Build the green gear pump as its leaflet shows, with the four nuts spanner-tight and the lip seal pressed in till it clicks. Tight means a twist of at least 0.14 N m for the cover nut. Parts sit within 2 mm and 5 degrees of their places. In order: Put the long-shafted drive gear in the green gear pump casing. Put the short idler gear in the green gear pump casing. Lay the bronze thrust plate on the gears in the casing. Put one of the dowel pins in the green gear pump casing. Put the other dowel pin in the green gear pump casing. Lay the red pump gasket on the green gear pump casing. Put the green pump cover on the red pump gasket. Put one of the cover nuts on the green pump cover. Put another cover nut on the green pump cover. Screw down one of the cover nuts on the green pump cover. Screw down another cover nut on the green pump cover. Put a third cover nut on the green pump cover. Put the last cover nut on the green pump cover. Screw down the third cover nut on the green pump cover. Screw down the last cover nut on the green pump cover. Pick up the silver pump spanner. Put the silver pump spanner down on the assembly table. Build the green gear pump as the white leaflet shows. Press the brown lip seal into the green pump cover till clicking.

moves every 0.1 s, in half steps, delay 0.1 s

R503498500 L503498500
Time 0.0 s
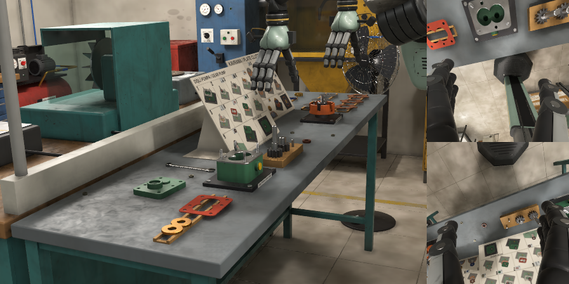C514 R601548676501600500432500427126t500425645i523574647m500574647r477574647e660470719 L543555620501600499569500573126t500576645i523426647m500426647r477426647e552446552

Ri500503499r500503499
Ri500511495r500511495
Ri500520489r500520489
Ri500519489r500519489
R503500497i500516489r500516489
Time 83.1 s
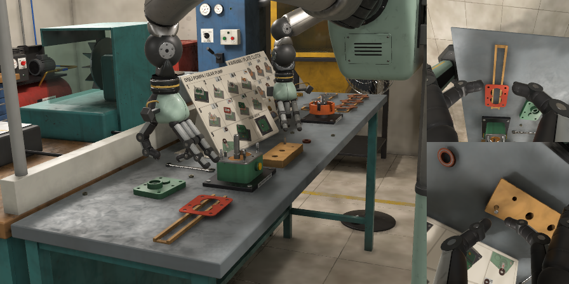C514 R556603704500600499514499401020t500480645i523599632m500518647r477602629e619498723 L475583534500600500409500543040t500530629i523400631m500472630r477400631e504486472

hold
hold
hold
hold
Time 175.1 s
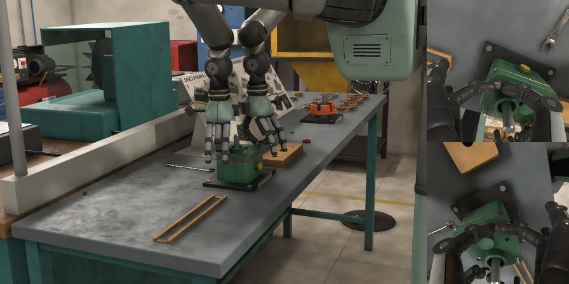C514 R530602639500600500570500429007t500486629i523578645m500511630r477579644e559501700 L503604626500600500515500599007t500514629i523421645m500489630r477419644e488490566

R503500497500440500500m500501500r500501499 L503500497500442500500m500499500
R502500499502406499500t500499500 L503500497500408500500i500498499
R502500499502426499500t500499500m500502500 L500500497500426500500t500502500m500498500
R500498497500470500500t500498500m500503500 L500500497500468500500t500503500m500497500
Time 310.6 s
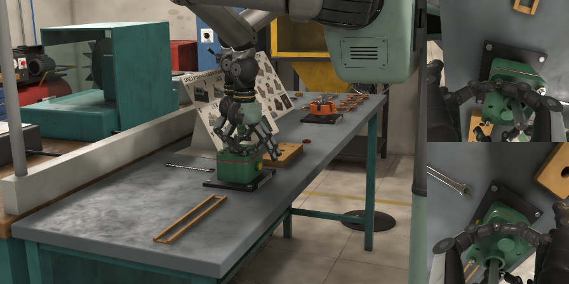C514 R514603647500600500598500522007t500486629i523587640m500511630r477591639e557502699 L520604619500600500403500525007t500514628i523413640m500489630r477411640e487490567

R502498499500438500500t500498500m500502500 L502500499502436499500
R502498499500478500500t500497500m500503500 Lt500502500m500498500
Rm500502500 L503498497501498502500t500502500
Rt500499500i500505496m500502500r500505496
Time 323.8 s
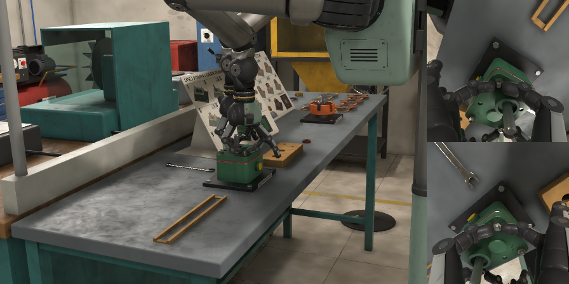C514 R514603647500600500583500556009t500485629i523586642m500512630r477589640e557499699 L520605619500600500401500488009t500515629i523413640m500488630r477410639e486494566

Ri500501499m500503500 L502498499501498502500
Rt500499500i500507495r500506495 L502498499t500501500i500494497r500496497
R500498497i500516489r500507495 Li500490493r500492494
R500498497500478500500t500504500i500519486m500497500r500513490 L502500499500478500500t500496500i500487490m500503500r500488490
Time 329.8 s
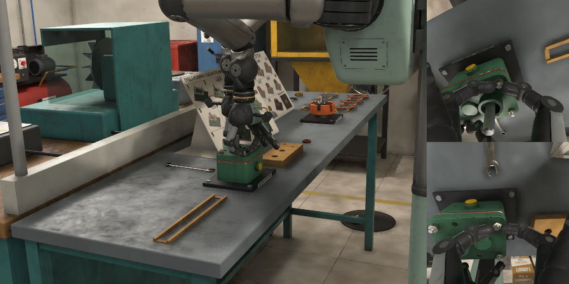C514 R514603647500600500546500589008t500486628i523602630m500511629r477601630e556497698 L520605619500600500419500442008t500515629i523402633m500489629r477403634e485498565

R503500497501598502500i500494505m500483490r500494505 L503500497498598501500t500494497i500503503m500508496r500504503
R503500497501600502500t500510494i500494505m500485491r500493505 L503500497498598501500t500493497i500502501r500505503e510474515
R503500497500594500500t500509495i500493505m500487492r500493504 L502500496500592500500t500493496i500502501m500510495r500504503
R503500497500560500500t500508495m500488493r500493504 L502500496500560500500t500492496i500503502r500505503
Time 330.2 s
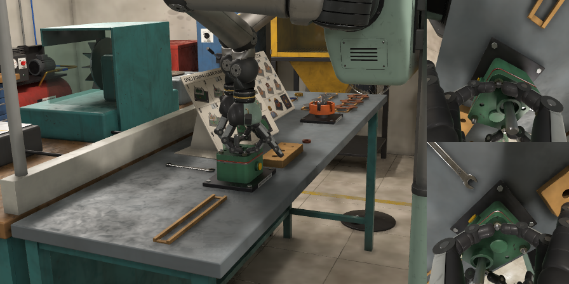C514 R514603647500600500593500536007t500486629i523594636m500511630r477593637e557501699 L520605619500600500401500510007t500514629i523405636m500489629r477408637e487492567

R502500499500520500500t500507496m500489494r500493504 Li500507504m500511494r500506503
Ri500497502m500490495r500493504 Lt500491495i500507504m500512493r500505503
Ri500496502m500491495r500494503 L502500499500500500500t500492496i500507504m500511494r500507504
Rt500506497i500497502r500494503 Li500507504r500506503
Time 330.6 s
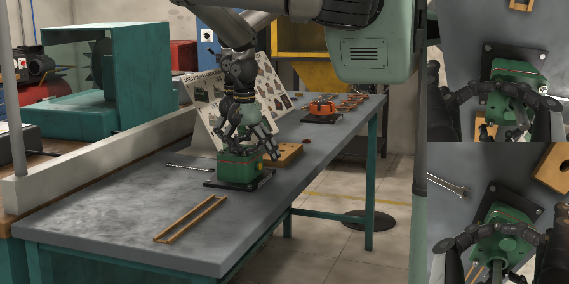C514 R514603647500600500600500509007t500486629i523589640m500511630r477584642e557502699 L520605618500600500407500536007t500514629i523412639m500489630r477414641e487490567

Ri500498501m500492496r500495502 Li500507504m500510494r500505503
Rt500505498i500498501m500493497r500497501 L503500497500498500500t500494497m500508496
R502500499500488500500t500502499i500499500m500497499r500501500 L503500497500488500500t500498499i500499499m500503499r500499500
R502500499500472500500t500499500i500501499m500501500r500503499 L502500499500474500500t500501500i500495497m500499500r500498499
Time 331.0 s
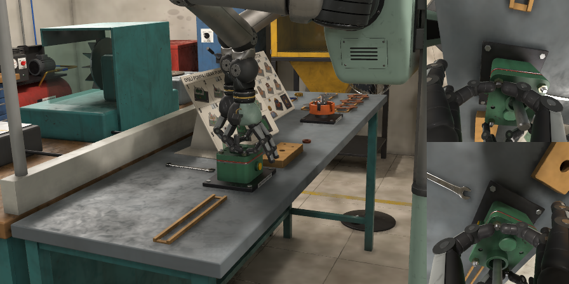C514 R514603647500600500600500510007t500486629i523585642m500511630r477578644e557502699 L520604618500600500407500536007t500514629i523419644m500489630r477420644e487490567

R502500499500438500500 L502500499500438500500
R502500499500408500500t500498500e493478495 L502500499500408500500t500501500e492524491
R502498499500430500500m500502500 L502500499502430499500t500502500m500498500r500499499
R503498497500474500500t500497500m500503500 L503500497500474500500t500503500m500497500
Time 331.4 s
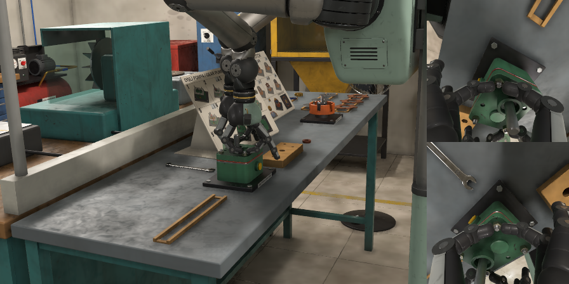C514 R514603648500600500586500551009t500485629i523586641m500512630r477581644e557500699 L520605619500600500400500493009t500515629i523414641m500488630r477418643e486494566

hold
R502498499t500499500i500506497r500508496 Lt500502500
R499498498500494500500t500503500i500517488m500499501r500522485 L500498500501496502500t500498500i500483488m500501501r500480486
R499498498500456500500t500501500m500500501r500520486 L500498500503456500500t500497500
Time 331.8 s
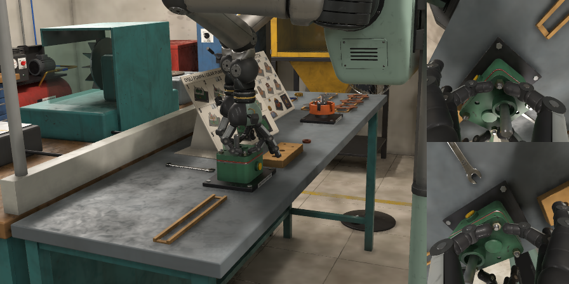C514 R515603647500600500579500561014t500483629i523588640m500514630r477583643e556499699 L520605618500600500402500482014t500518629i523414641m500486630r477417643e486495566

R499498498500414500500t500505498i500508493m500494497r500511492 L500498500503414500500t500495498i500489492m500505498r500486490
R502498499500420500500t500501500i500504497m500499500r500505496 L500498497500420500500t500493497i500501501m500508495r500500501e496514495
R503498497500456500500t500501500m500499500 L503500497500456500500t500496498i500505504m500504497r500505504
R504498499501516502500t500505498i500501499m500493497r500498502 L504498499500518500500t500496498i500506505m500504498
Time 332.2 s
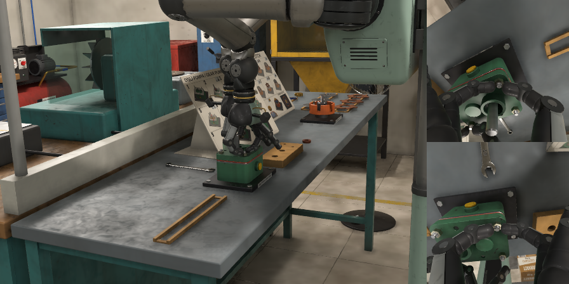C514 R514603648500600500544500590008t500485628i523600632m500511629r477601630e556496698 L520605619500600500420500440008t500515628i523400631m500489629r477400631e485498565

R502498499501568502500t500510494i500496503m500484490r500494505 L503498497500568500500t500496498i500505504m500505498r500504503
R502498499498594501500t500512493i500494505m500482489 L503500497498594501500t500495498i500504503m500506498r500504503
R503498497498598501500t500510493i500494505m500484490r500494505 L503500497498598501500t500494497m500507497r500504503
R503498497500598500500t500510494i500494505m500485491r500494505e502516499 L503500497500596500500i500503502m500508496r500504503e509474511
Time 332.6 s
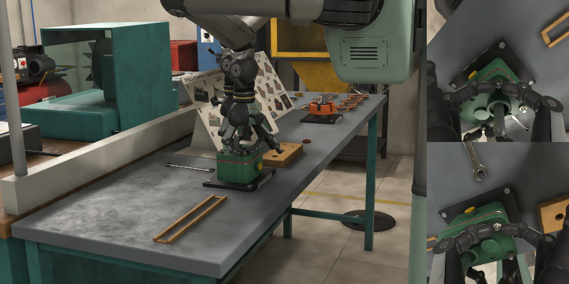C514 R514603647500600500574500568007t500486629i523598633m500511630r477598633e557499699 L520605619500600500404500474007t500514629i523406636m500489629r477406636e486495566

R502500496500596500500t500509495i500493505m500487493r500493505 L502500496500594500500t500493497i500503502m500509496r500504502
R502500496500560500500t500508496i500493505m500489494r500494504 L502500496500560500500t500492496i500504503m500510495r500503502
R502500499500524500500t500507496i500494504m500490495 Li500505503r500504502
Rt500506496i500495503m500491495r500495503 L500500497500504500500t500491495m500511493r500506503
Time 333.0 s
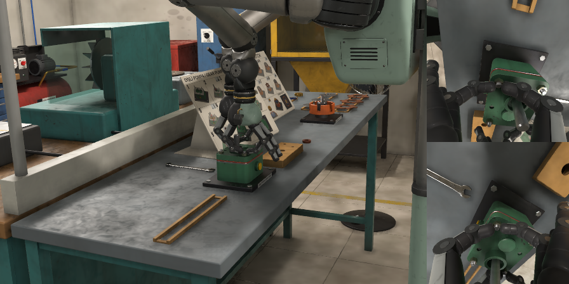C514 R514603647500600500599500511007t500486629i523591639m500511630r477590639e557502700 L520605618500600501406500535007t500514629i523409639m500489630r477411639e487490567

Rt500505497m500492496r500495503 Li500504502m500511494r500506504
Ri500497502m500493496 Lt500492496i500505503r500506503
R502500499500498500500t500504497i500498501m500494497 L502500499500498500500t500494497i500504502m500508496
R502500499500488500500t500501499i500499500m500498499r500501500 L502500499500488500500t500498499i500501500m500503499r500500499
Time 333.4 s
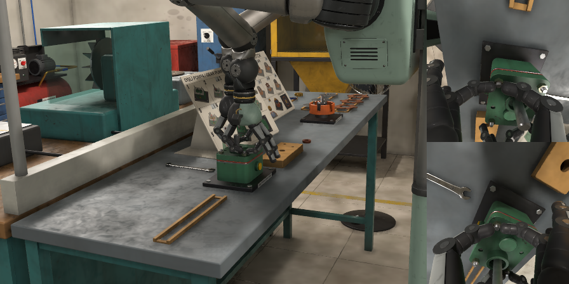C514 R514603647500600500600500509007t500486629i523586642m500511630r477585642e557502700 L520605618500600501407500537007t500514629i523415642m500489630r477417643e487490567

R502500499500472500500t500499500i500501499m500501500r500502499 L502500499500474500500t500501500i500497498m500499500r500496498
R502500499500438500500 L502500499500438500500
R502498499502408499500t500499500m500501500 L502500499500408500500t500502500
R500498497500430500500t500499500m500502500r500500499 L502500499502430499500m500498500e497514497
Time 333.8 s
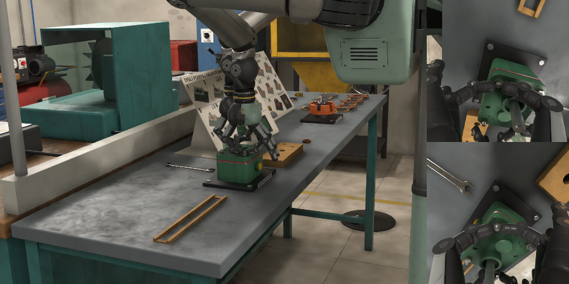C514 R514603647500600500597500525008t500486629i523585642m500511630r477586642e557501699 L520605619500600500402500522008t500514629i523415642m500489630r477416642e487492566

R502498496500472500500t500497500m500503500r500500499 Lt500503500m500497500
Ri500502499r500500499 L502498499501496502500m500498500
R502498499t500498500i500508495m500502500r500511493 Lt500501500i500494496m500498500r500494496
Ri500512492r500520486 L502498499i500490493r500488492
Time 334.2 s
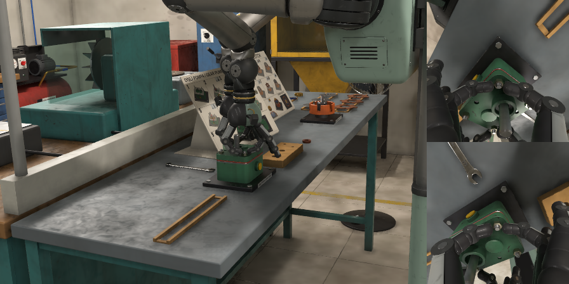C514 R514603647500600500579500561013t500483629i523586641m500514630r477580646e556499699 L520605618500600500402500482013t500517629i523414641m500486630r477415641e486494566

Ri500511492r500516489 Li500488491m500499501r500487491
Ri500508493r500511492 Li500490493r500489492
R502498499500476500500t500504500i500506495m500497500r500511491 L502498499500478500500t500496500i500492494m500502501r500492494
R502498499500430500500t500502500m500499500 L502498499500432500500t500499500m500501500
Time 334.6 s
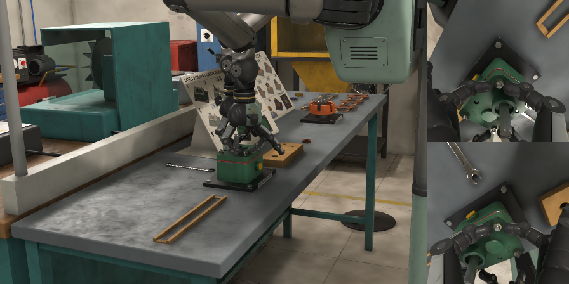C514 R514603647500600500580500561015t500482629i523598633m500515630r477592638e557499699 L520605619500600500402500482014t500517629i523404634m500485630r477403634e486494566

R502498499500412500500t500506497i500503498m500491496r500504496e495480494 L502500499502412499500t500494497i500501501m500509495r500502501
R502498499500438500500t500502500i500503498m500498500r500503497 L502500499502438499500t500501500i500499499m500503500r500501500
R502498499500484500500t500502499i500501499m500497499r500502498 L503498497500486500500t500497499i500500501m500504499r500501500
R503498497500544500500t500506496i500498501m500492495r500501499 L503498497498544501500t500492496i500504504m500511494r500503503
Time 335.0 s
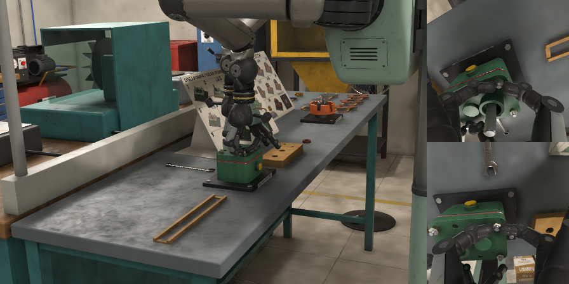C514 R514603647500600500540500591006t500485628i523601630m500509628r477599633e556496698 L520605619500600500422500438008t500515628i523399630m500489629r477400631e485498564

R504500499501584502500t500511493i500494505m500485490r500497502 L503500497498584501500t500488492i500506505m500518487r500504503e506476511
R503500500501598502500t500509494i500493506m500488493r500495504 L503500497500596500500t500489493i500507506m500517489r500506505
R503500497500598500500t500510495i500494504m500488494r500495504 L503500497500596500500t500488494i500506505m500516490r500506505
R505500496500600500500t500509495i500496503m500490495r500497502e501518504 L502498499498598501500t500490495i500506505m500515492r500507505
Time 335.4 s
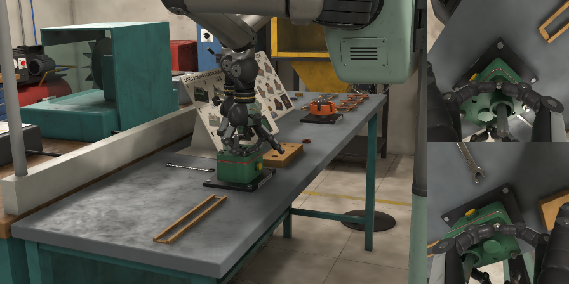C514 R514603648500600500579500561005t500486628i523594636m500509628r477593637e557499699 L520605618500600500402500482007t500514628i523403634m500489630r477403634e486494566

R502500496500578500500t500508496i500496502m500491496r500498502 L502500499498576501500i500506504m500513492r500507504
R502500496500538500500t500502500i500509493m500502503r500512490 L502500499500538500500t500492495m500512493r500507504
R502500496500510500500i500509493r500512490 Lt500493496m500511494r500507504
Rt500502500i500510492m500503503r500510491 Lm500509495r500507504
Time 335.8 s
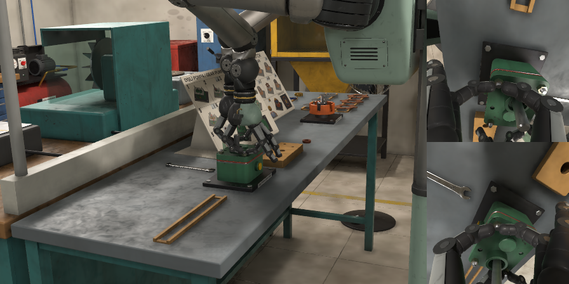C514 R514603647500600500599500510005t500487629i523592638m500509629r477593637e557502699 L520605618500600500407500536007t500514629i523413641m500489630r477412639e487491567

Ri500506495r500507494 Lt500494497i500497498r500507504
R503500497500494500500t500498499m500506502r500503498 L502500499500494500500t500497498i500498499m500505497r500502501
R504502499500484500500t500496499m500509502r500504496 L502500499500484500500t500499500i500499500m500501500r500496498
R504502499500458500500t500495499m500509502r500502498 L502500499500458500500t500501500m500499500e499508498
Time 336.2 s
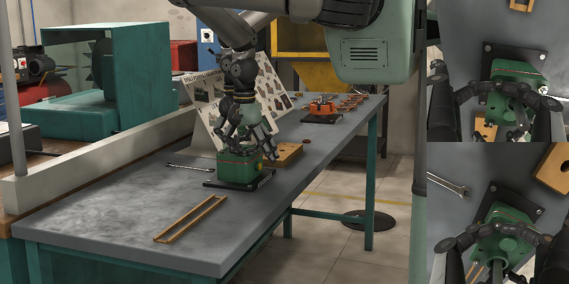C514 R514603647500600500599500511006t500487629i523602629m500511630r477601631e557502699 L520605618500600500406500535007t500514629i523415643m500489630r477419643e487491567

R502500499500418500500t500497500m500504501 L503500500500418500500
R500496500500414500500m500499499 L503500500502414499500t500502500m500498500
R499496498500452500500 L502500499502452499500t500502500i500501501
Lt500503500i500499499m500497500r500498498
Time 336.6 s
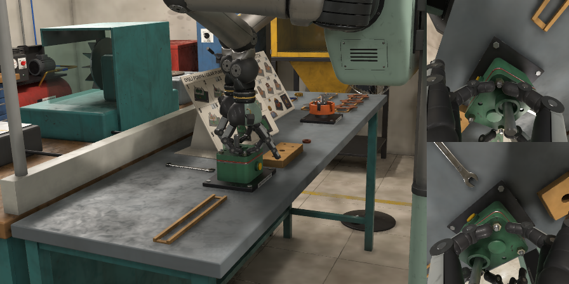C514 R514603648500600500583500556017t500483629i523603629m500518631r477603629e557500699 L520605619500600500401500488010t500516629i523415642m500488630r477414641e486494566

Li500498499
Rm500499500 Lt500501500i500493496r500494496
R502498499500478500500t500503500m500497500 L502498499500478500500t500495500i500483487m500503500r500484489
R502498499500432500500t500505500m500495500e494484492 L502498499501430502500t500497499i500486489m500502499r500486491e497514497
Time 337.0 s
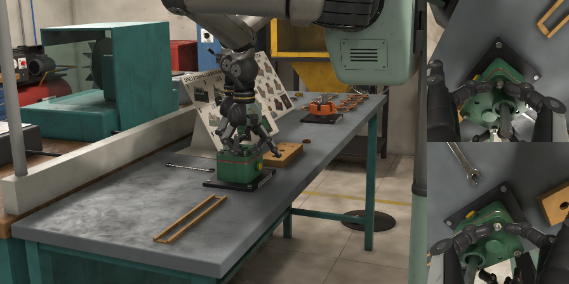C514 R514603647500600500580500560016t500483629i523603629m500516631r477603629e557500699 L520605619500600500402500482014t500518629i523411640m500486630r477412639e486495566

R502498499500414500500m500495500 L500498497501412502500t500494497i500492493m500508496r500495497
R502498499500434500500t500502498i500499501m500495497r500498501 L503498497500436500500t500497498i500499499m500504498r500503502
R504500499500486500500t500506495i500496503m500490493r500494505 L503500497500486500500t500496498i500502502m500504498r500503502
R503498500501546502500t500510493i500493506m500485489r500494505 L502498499500544500500t500495498i500505504m500505498r500502501
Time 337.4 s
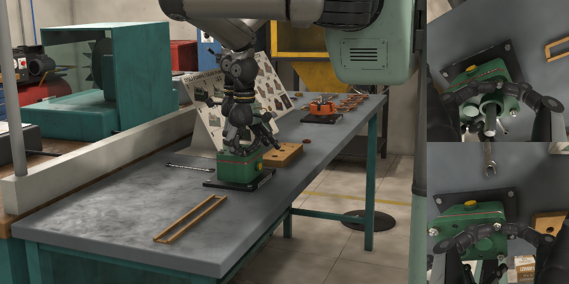C514 R514603647500600500541500591007t500486629i523603629m500511630r477602629e556496698 L520605619500600500422500437008t500515628i523400632m500489629r477401632e485498565

R503498497501582502500t500508495i500494505m500489493r500494505 L503498497498584501500m500506497r500505503e506476511
R503498497500596500500t500510495i500494505m500487493r500494505 L503500497498596501500t500494498i500503502m500507497r500505504
R503498497498598501500t500509495i500494505r500493505 L503500497500598500500t500494497i500503502m500509496r500504503
R503498497501598502500i500493505m500488493r500493504 L502500496500598500500t500493497i500504503r500504503
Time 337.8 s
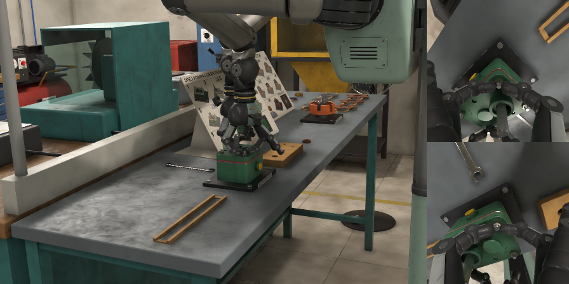C514 R514603647500600500580500560007t500486629i523596635m500511630r477595635e556499699 L520605618499600500402499482007t500514628i523405635m500489629r477406636e486494566

R502498499500578500500t500508496m500489494r500493504e500512500 L502500496498578501500t500492496i500505504m500510495r500505503e508478509
R502500499500540500500t500507496m500491495r500493504 L502500499498540501500i500505503m500511494r500506504
Rt500506497i500498501r500493504 Lt500491495m500512493r500507504
Ri500498501m500492496r500493504 Li500503502r500507504
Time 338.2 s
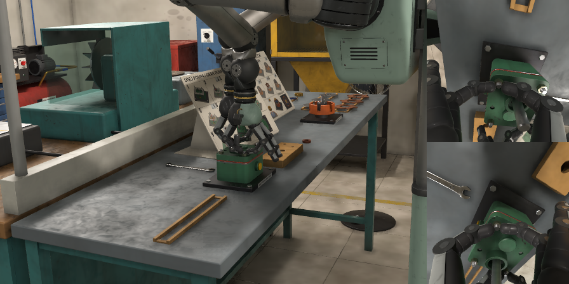C514 R514603647500600500599500511007t500486629i523589640m500511630r477587640e557502699 L520605618499600500406499535007t500514629i523409638m500489629r477410639e488490568

R502500499500500500500t500505497i500497501m500493496r500493503 Li500506503m500512494r500506503
Ri500496502 L503500497500500500500t500492496m500511495r500505503
Ri500495502m500494497 Lr500504502
R502500499500494500500t500503499i500499501m500497499r500501500 L502500499499494498500t500496498i500499500m500506497r500501500
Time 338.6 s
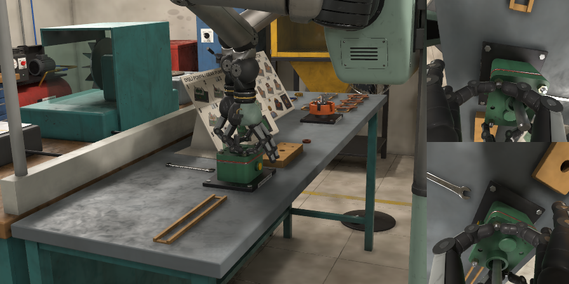C514 R514603647500600500600500510007t500486629i523585642m500511630r477578645e557502699 L520605618499600500407499536007t500514629i523416642m500489629r477419643e488490568

R502500499500484500500t500501500i500502499m500499500 L502500499500484500500t500499500i500497499m500501500r500498499
R503500500500458500500t500499500m500501500r500502499 L502502499500458500500t500501500i500497499m500499500
R503500500500420500500i500502499 L502502499502418499500
R502498499500414500500t500498500m500502500 L502500499502412499500t500502500m500498500
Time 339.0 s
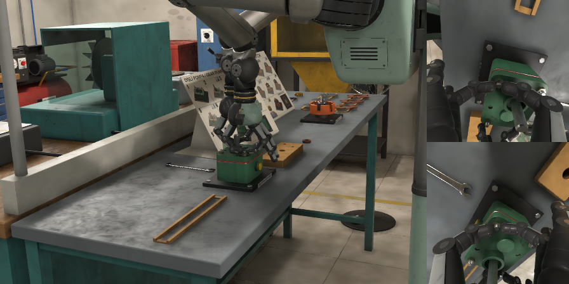C514 R514603647500600500597500525008t500486629i523585642m500511630r477579644e557501699 L520605618500600500402500522007t500514629i523414642m500489630r477418643e487491567

R502498499500452500500m500502500 L502498499501452502500
R503498497t500497500m500503500 Lt500502500m500497500
Rt500498500i500503498r500504498 Li500498499m500498500r500497498
Rm500502500r500505498 Li500492495m500498500r500489493
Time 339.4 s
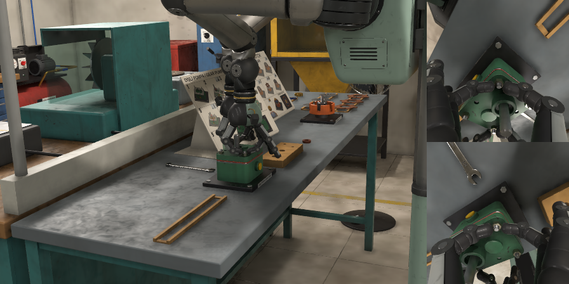C514 R514603648500600500580500561012t500483629i523587641m500513630r477580644e557500699 L520605619499600500402499482011t500516629i523414642m500487630r477418643e486495566

R499498498500478500500t500505500i500516488m500497501r500522486 L500500497500478500500t500495500i500484488m500503501r500480486e499502498
R499498498502432499500t500505498i500513490m500495498r500519487e492482494 L500500497502432499500t500496498i500488490m500504498r500484489
R499498498502414499500t500502500i500510492m500499500r500514489 L502500499502414499500t500499500i500491493m500500501r500490492
R502498499502438499500m500498500 L503500500502438499500m500502501
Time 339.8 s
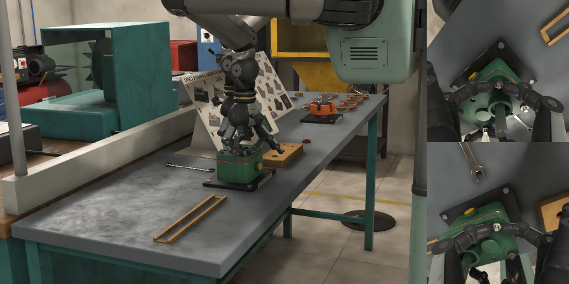C514 R514603648500600500563500578010t500485629i523599633m500512630r477597634e556498698 L520605619500600500409500459009t500515629i523401633m500488630r477401632e486496565

R503498497500484500500t500505497i500499501m500493496r500500501 L503498500500484500500t500496498i500501500m500507497r500501501
R503498497498544501500t500509495i500495504m500486492r500495504 L503498497498544501500t500497498i500505504m500505497r500505504
R503500497498584501500t500511494i500494505m500484490r500494505 L503500497498584501500t500496499m500504498
R503498497500598500500t500509494i500494505m500485491r500494505e503516503 L503500497500598500500t500495498m500505498r500505504e506474508
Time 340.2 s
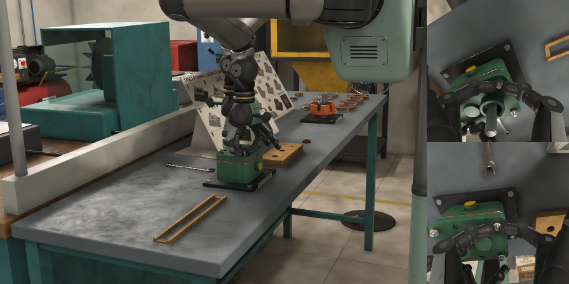C514 R514603647500600500553500585007t500486629i523600632m500511630r477600631e556497698 L520605619500600500415500448008t500515629i523400631m500489630r477400631e486498565

R503500497500596500500t500509495i500494505m500486492r500494505 L502500496499596498500i500504503m500506497r500505504
R503500497501596502500t500508495i500494505m500488493r500493505 L502500496497596500500i500505504r500505504
R502500499500580500500t500507496i500494504m500489494r500493504 L502500496498580501500t500494497i500506504m500507496r500506504
R502500499500542500500t500506496m500490495r500493504 L503500497500542500500i500506504m500508496r500505504
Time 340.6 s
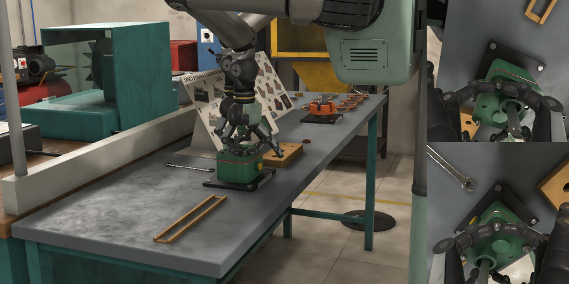C514 R514603647500600500596500528007t500486629i523593637m500511630r477593637e557501699 L520605618500600500402500518007t500514629i523405635m500489630r477406636e487492567

Ri500497502m500491495r500493504 Li500507504m500509495r500506504
Rt500506497i500496502r500493504 Lt500493496i500506504
Ri500496502m500492496r500493504 Li500506504r500503501
Rr500494503 L502500499500496500500t500496498i500502501m500505497r500499500
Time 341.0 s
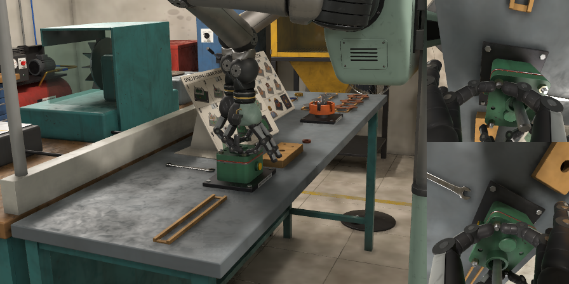C514 R514603647500600500600500510008t500485629i523588641m500511630r477584642e557503700 L520605618500600500407500536007t500514629i523413640m500489630r477413641e487491567

Ri500496502 L502500499500490500500t500499500i500497498m500501500r500497499
Rt500505497i500496502 L502500499500466500500t500501500m500499500e496506495
Ri500496502 L502500499503424500500
L502500499503414500500t500502500m500498500
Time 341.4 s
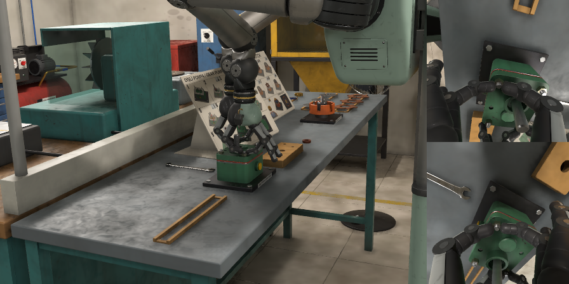C514 R514603647500600500600500510008t500485629i523583643m500511630r477578645e557503700 L520605618500600500403500525007t500515629i523413640m500489630r477411640e487492567

Ri500497501 L502500499500454500500t500502500m500498500
L502500499500488500500t500503500m500497500
Lm500498500
Li500499499r500499499
